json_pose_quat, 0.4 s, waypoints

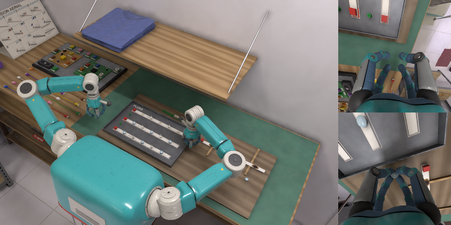R 476 -153 880, 0 0 -100, 41 -91 0, 12, tips 0 -12 122, 12 0 122, 0 14 122, -13 0 122. L 335 337 947, 0 0 -100, -59 -81 0, 29, tips 0 21 123, 21 0 123, 0 -21 123, -21 0 123. Base. Camera -449 -547 2116, 61 35 -71, 52 -85 3
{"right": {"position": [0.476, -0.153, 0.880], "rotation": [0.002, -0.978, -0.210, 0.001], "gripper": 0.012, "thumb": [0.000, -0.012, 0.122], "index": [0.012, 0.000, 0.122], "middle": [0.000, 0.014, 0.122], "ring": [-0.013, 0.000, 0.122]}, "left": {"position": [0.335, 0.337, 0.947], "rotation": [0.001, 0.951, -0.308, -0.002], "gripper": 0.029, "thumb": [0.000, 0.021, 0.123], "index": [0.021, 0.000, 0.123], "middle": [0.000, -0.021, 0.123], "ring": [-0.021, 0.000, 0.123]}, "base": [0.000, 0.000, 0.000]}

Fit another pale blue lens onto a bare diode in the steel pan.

{"right": {"position": [0.519, -0.082, 0.881], "gripper": 0.000, "thumb": [0.000, -0.005, 0.118], "index": [0.000, 0.000, 0.116], "middle": [0.000, 0.002, 0.116], "ring": [-0.002, 0.000, 0.116]}, "left": {"index": [0.022, 0.000, 0.124], "middle": [0.000, -0.022, 0.123]}}
